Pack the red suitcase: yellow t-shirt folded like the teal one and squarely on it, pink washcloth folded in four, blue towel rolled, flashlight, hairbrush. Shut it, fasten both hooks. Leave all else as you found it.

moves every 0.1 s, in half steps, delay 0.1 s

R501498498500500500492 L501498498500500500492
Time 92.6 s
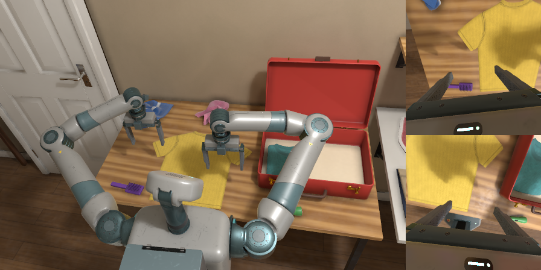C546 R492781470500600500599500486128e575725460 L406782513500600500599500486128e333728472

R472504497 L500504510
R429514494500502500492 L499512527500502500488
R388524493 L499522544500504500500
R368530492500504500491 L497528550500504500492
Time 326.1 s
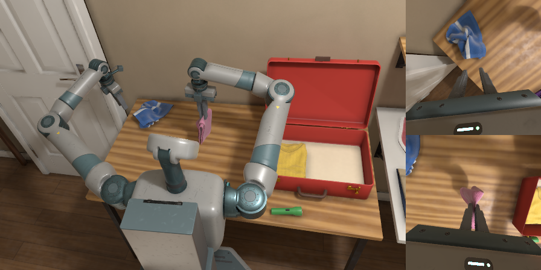C546 R473767534498600501595502468008e552718503 L366780580513599511568500426036e318733498

R617472471497496498500e588474441
R613484473497496498500e586480440
R612490475498494499500e583492440
R611494473
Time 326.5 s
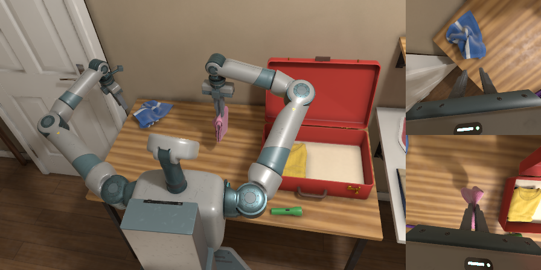C546 R493762529499600500596501471008e568713493 L366780580513599511568500426036e318733498

R613496473500494500500
R615496474
R617496475500494500500
R618496474502494501500e576516427
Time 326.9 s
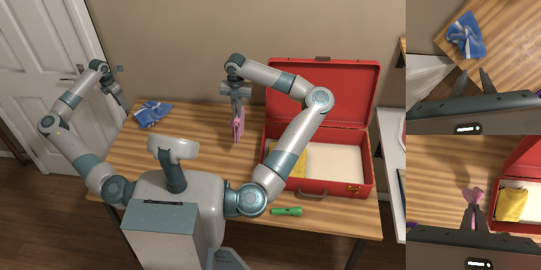C546 R511761525498600500596502473008e583715482 L366780579513599511568500426036e318733498

R619496475500494503500e573504417
R619496475500496503500
R618496477500496503500
R617498478500496503500
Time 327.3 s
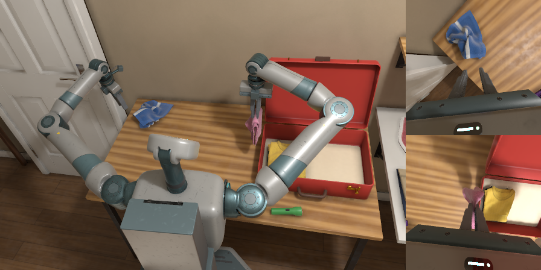C546 R531761521496600500597504476008e596717469 L366780579513599511568500426036e318733498

R617500478502496504500
R614500479502496504500
R614498479502498504500
R616500483499498504500e537528438
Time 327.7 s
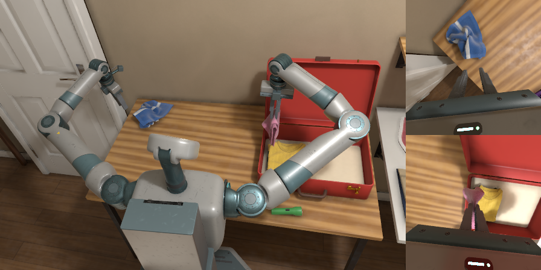C546 R550761518493600501597507478008e606723456 L366780580513599511568500426036e318733498

R619504485501500506500e534528438
R624508486501498506500e532530439
R627512488502500507500e528532443
R623516490502500507500
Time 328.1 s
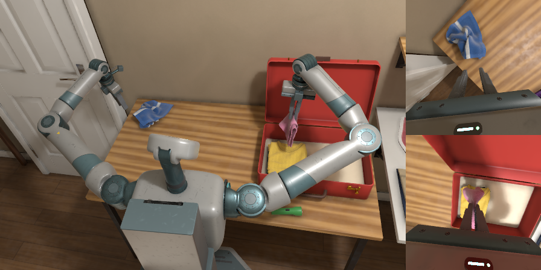C546 R570762516490599501597510478008e612729445 L366780579513599511568500426036e318733498

R614520491503500510500
R593524493503500510500
R573528493503498510500
R549532495502500507500
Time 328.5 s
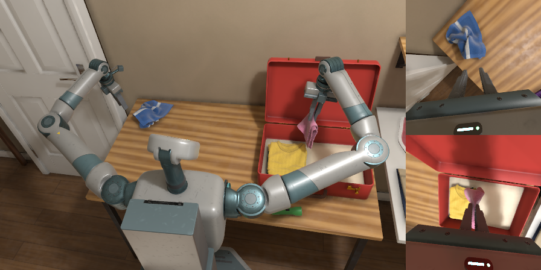C546 R589765514484599502596516478008e616734437 L366780579512599511568500426036e318733498

R532540494502500507500
R518552496502500507500
R512562497502500507500
R510574497504500508500
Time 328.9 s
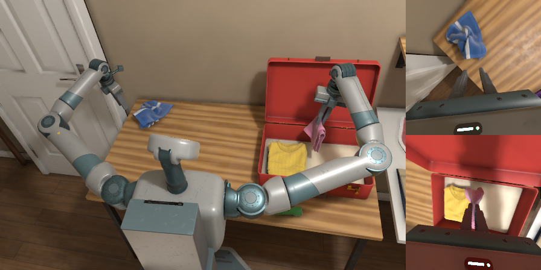C546 R596772514480598503596520478008e618738433 L366780579512599511568500426036e318733498

R505576496504500508500
R504556495
R500528497
hold
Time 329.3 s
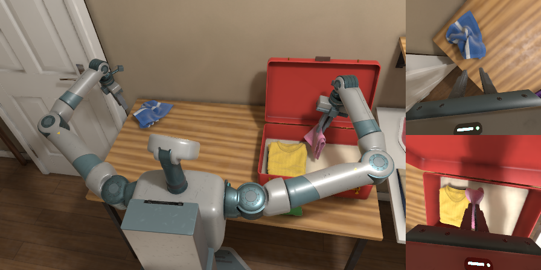C546 R598784513476597505595524479008e619743429 L366780579512599511568500426036e318733498

hold
R498498499
hold
hold
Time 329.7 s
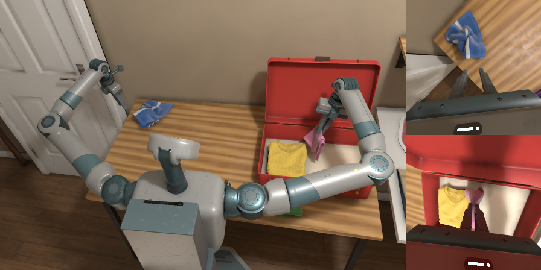C546 R598785513476597505595524479008e619744428 L366780579512599511568500426036e318733498

hold
R496498499
hold
hold
hold
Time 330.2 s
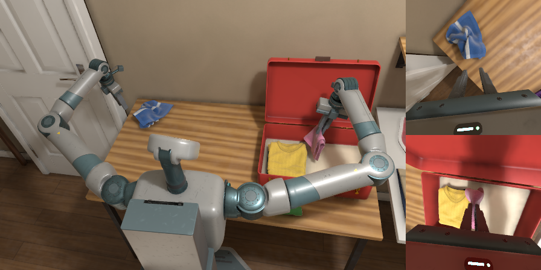C546 R597785514476597505595524479008e619744429 L366780579512599511568500426036e318733498

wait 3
R499512502500500503500
R496526505e499498504
R496538505501500506500e500504503
R498540503
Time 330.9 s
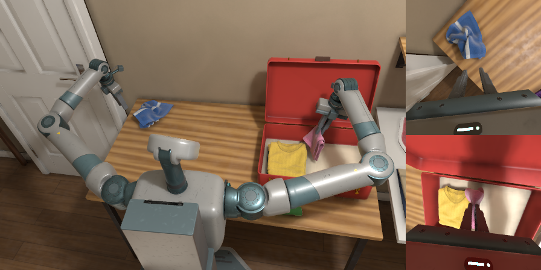C546 R597787514475597505594525479008e619744429 L366780579512599511568500426036e318733498

R507538498
R516536495
R530534490
R540534490
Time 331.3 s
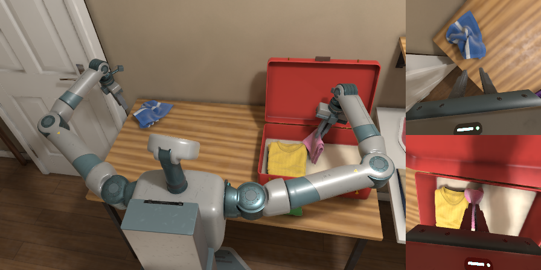C546 R598794514474596505594527479008e619746427 L366780579512599511568500426036e318733498

R546538489
R547544488
R544548488
R541550489
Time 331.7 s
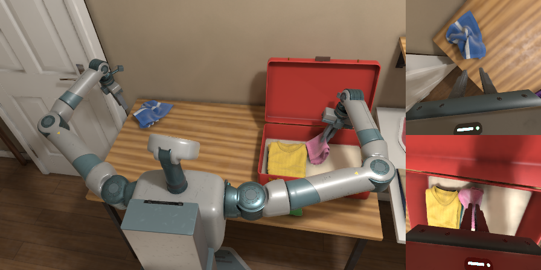C546 R605800513474596505594527479008e620748425 L366780579512599511568500426036e318733498

R536544492
R532542491
R525536494
R520534493
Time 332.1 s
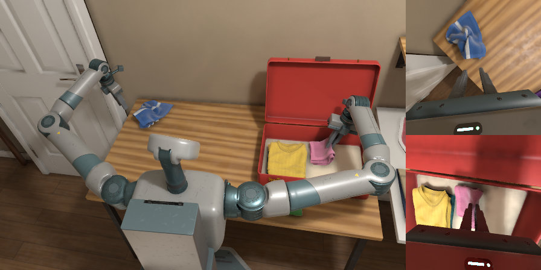C546 R612808512474596505594527479008e620750423 L366780579512599511568500426036e318733498

R516530495
R514526495
R508518496
hold
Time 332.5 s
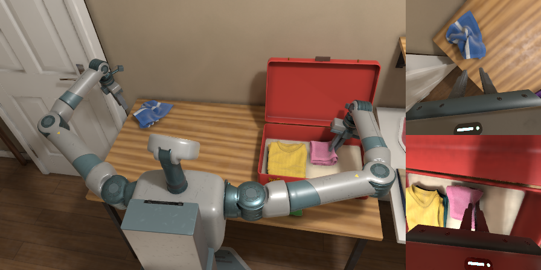C546 R615814511474596505594527479008e620751423 L366780579512599511568500426036e318733498

hold
R498498499
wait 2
R501498498500500500509
R504498498500500500527
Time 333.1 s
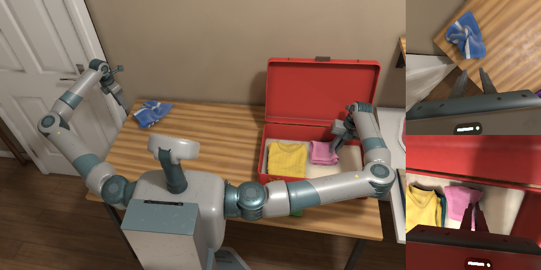C546 R615815511474596505594527479008e620752423 L366780579512599511568500426036e318733498

R507496498
R507496498500500500517
R510494497
R510494497
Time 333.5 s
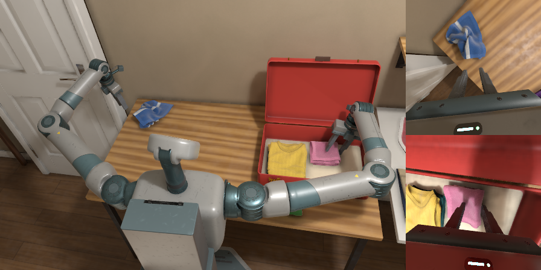C546 R617815511474596505594527479052e620752423 L366780579512599511568500426036e318733498

R511486496500500497500
R511478496499500494500
R511466496499500492500
R508456496498500489503
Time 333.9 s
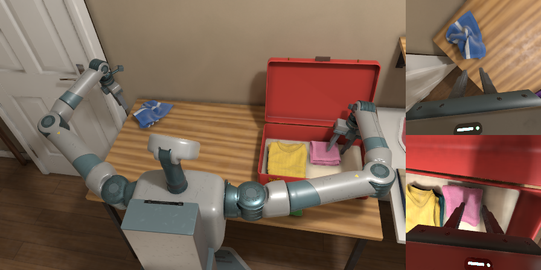C546 R618814510475597505594526479052e620751423 L366780579512599511568500426036e318733498

R501446496497500488500
R492438497497498488500e497480510
R482428497496500485500e496472515
R471420495496500482500
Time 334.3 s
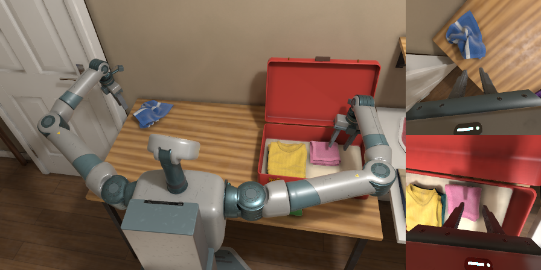C546 R619806510481598504596519479055e620749423 L366780579512599511568500426036e318733498

R461410495496500479500
R455408496494500478500
R464430498
R478462499497500490500
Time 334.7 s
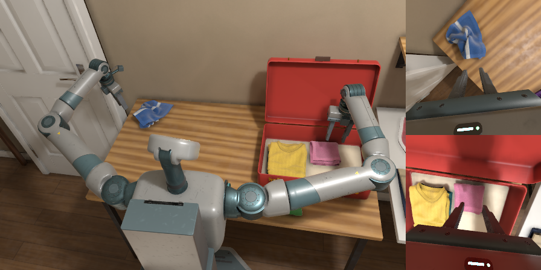C546 R614792509492600502597508478055e620744425 L366780579512599511568500426036e319733498

R492486497
hold
R500498497
hold
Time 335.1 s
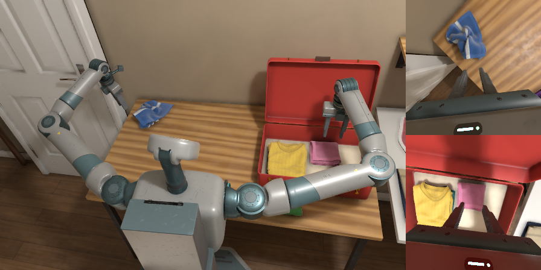C546 R611787509497600500598503478055e619743427 L366780579512599511568500426036e319733498

R477492497502500501497 L503498502
R438480496502504501497 L510498510503496500500
R399470494503506500500 L517498518504492501500e516488515
R376464494504508501500 L520500520504490501500e518488516
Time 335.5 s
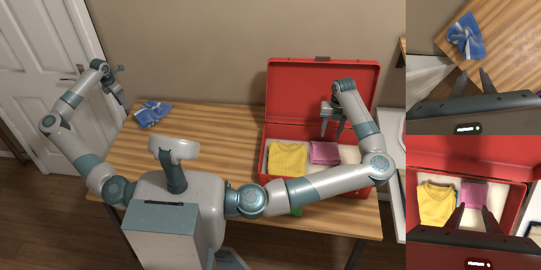C546 R606786509496600501597504477052e619743427 L367780580512598512568500427036e319733499

R371464495503508502500 L523500523503490502500
R372468496505510504500 L525502524502490501500
R371472498504510505500 L528502526502490501497
R372476501504510505500 L528504526503490502500
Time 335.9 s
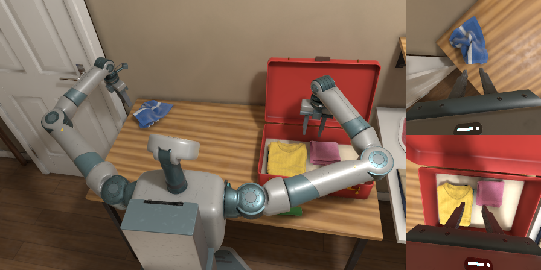C546 R585781509496600504596505472052e618740431 L371780585511598514572502431036e322731502

R372480503504508505497 L531502526504490501500
R371484508506508505497e479472557 L531502526504490501500
R372490511506508505500e477470560 L532502527503490500500
R373494512505510506500e474472563 L535504529502490501500
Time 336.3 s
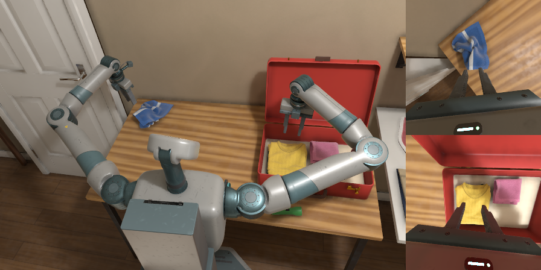C546 R564778510495600507594507468049e616736438 L376781589509598516576504436033e326730505

R374496515507510508500e469472567 L539506532503490502500
R375500516507510508500 L543508535503490502500
R374500517508508509500 L546508535503490502500
R375502519508510509497 L548508536502490501500
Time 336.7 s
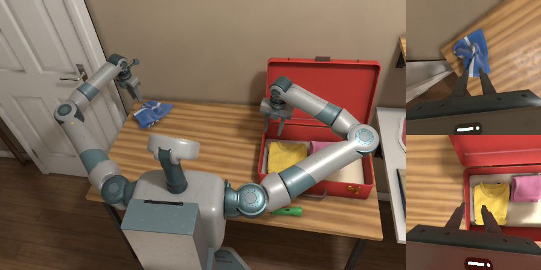C546 R543777513492599511592512463049e611731449 L383782595507598518580505440033e333730510

R375502519509510512500 L551510536502490501500
R377504520509510512500 L549510537502490501500
R376504521509508512500e449476574 L551512536503490502500
R376504521509508512500e445480576 L547512533503490502500
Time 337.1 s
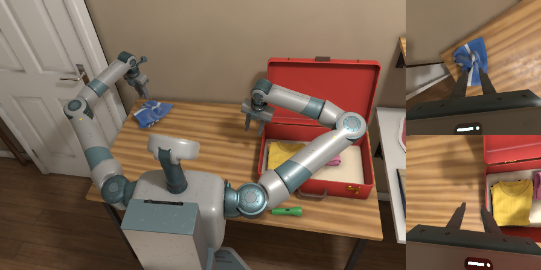C546 R523778516488598516589518458046e604728462 L391784601505598519583506445033e342730516

R376504521510510513500e440482575 L545514529503490502500
R379504521510510513497e436486574 L541514526502490501500
R379506521510510513500 L536514522502490501500
R379506524510510513500 L534514518502490501500
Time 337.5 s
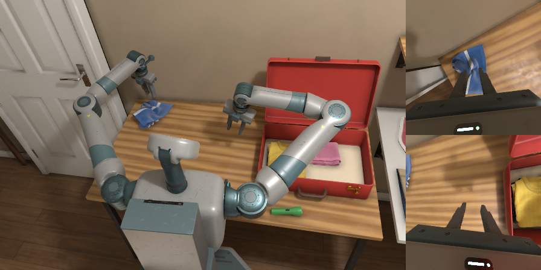C546 R502779521483596522585526454043e594724474 L399787607503598520586508450033e350730521

R378508525512510514500 L529516515503490502500
R380510529512510514500 L529516512503490502500
R380514532512510514500 L529518512502490504500
R381516535512510517500e419508564 L529518512502490504500
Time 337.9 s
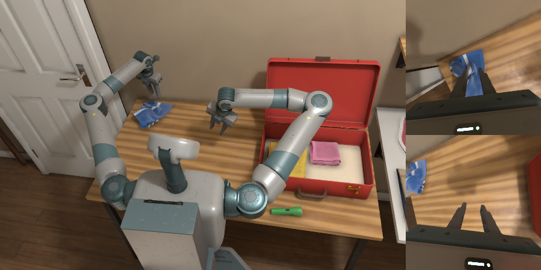C546 R482781525477593529580535451043e582722487 L403790609500598521589509455033e356731524

R381518538512510517500 L527520511502488504500e541504516
R384520540514510518500 L528520509502488504500
R385522543514510518500 L527520508503490502500
R385524546514510518500 L525522507503490502500
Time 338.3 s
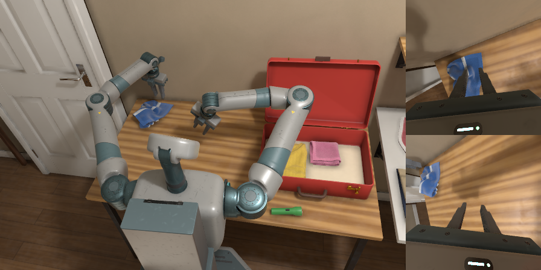C546 R462784532471588537574545449043e568723497 L408794612497598522591512461033e362732526

R385526549514510518497 L521526509500492503500
R387526550515510519500e414544548 L520528507500492503500
R389528551515510519500e415548543 L518528506500492503500
R390528552514512521500e415550539 L516528505
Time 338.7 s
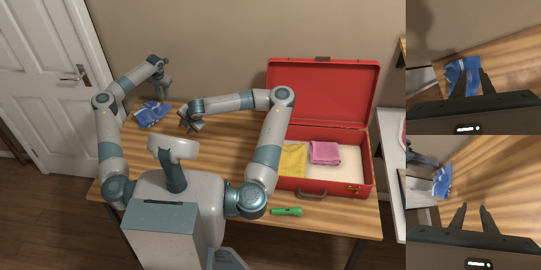C546 R443789540465582545565556449040e553729506 L412798613494597522593513466033e366734528

R392528553513510520500 L514528505502494501500
R392528556513510520500 L512530507502496501500
R395530559513510520500 L510534507
R397534563513510522500e417572523 L508536506
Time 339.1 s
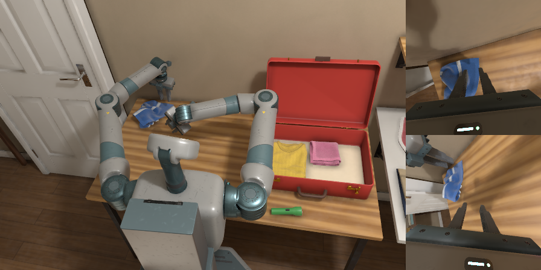C546 R425794549459575552556566449040e538737513 L414804615493597522594514469033e370736529

R401536568513510522500 L505540506
R403538575513510522500e425598513 L504544505e514524505
R405542579513510522500e422628506 L505550504
R407544583513510522500e422652496 L505552504
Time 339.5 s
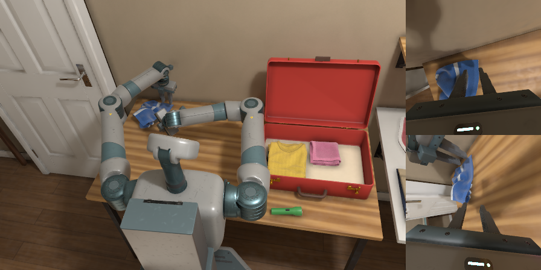C546 R407800561454566559544575451040e525749516 L414811616493597522594514469033e371740530

R426538572511508518500 L503546502
R458524546509506512500 L502528501
R486508522
hold
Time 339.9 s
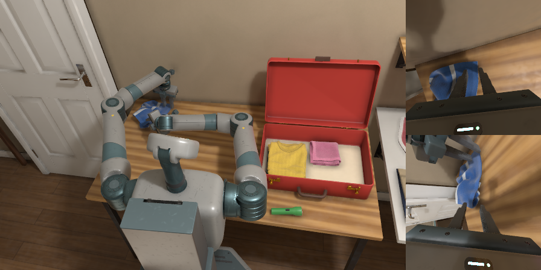C546 R395806571451558564535581453040e513768516 L415818617493597522594514469033e373744531

R504498501502500501500
hold
hold
hold
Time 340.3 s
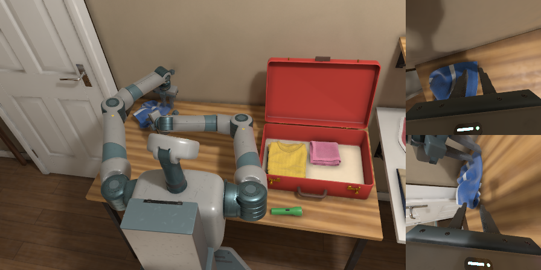C546 R395806572450558565534582454040e513770515 L415818617493597522594514469033e373744531

hold
R504496498
hold
R504496498
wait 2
L501502498
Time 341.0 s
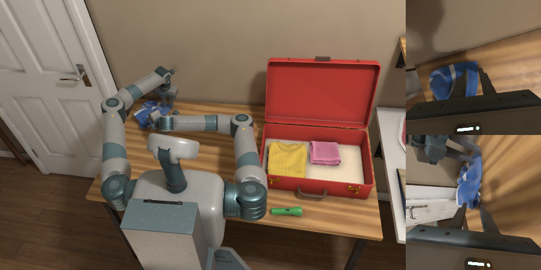C546 R396806572450558565534582454040e513770515 L415818617493597522594514469033e373744531

L500508500
L500516500
L499518502
L499518502
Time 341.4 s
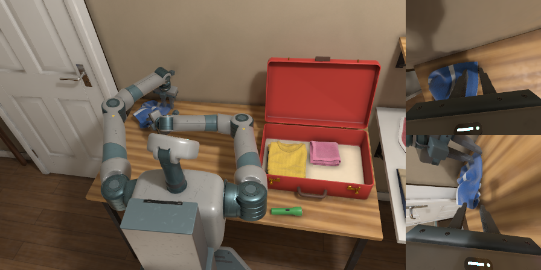C546 R396806572450558565534582454040e513770515 L415820617493597522594514469033e373745531

L500516503
L502514501
L502512501
L500508500
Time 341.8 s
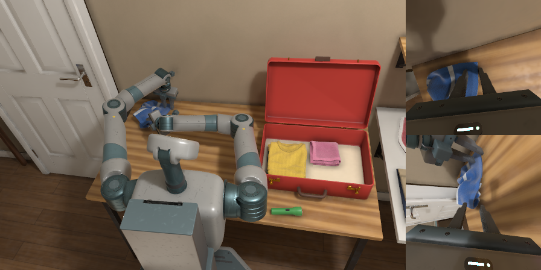C546 R396806571450557565534582454040e513770515 L414821618493597522594514469033e373747531

hold
L501506498500500503497
hold
L500504500502500501503
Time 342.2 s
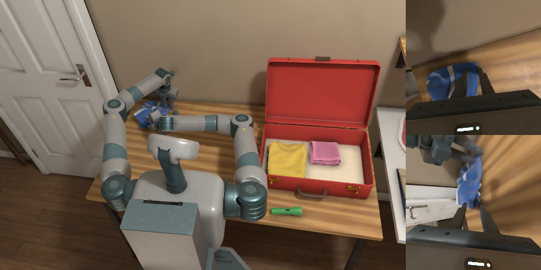C546 R396806572450558565534582454040e513770515 L415821618493597522594514469030e374747531

hold
hold
hold
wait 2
L501506498502498501495
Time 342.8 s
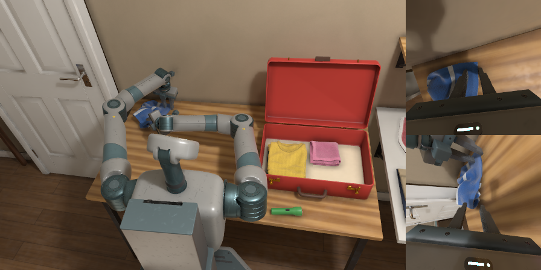C546 R396806572450558565534582454040e513770515 L414821618493597522594514469033e373747531

L500504500
L497504500502500501490
hold
L494504501502500501486
L492504501
L492502501502498501495
